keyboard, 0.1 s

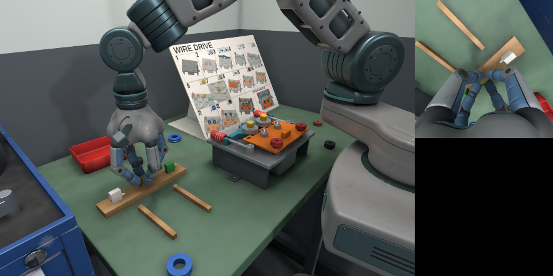R -143 321 460, 0 100 0, -72 0 69, 8, tips 0 -13 158, 20 0 158, 0 14 158, -20 0 158. Base. Camera 364, -1 45 89, 100 1 0

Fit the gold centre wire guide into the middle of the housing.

> r4 x8 thumb 0 4 -3 index -6 0 -3 middle 0 -6 -4 ring 6 0 -3
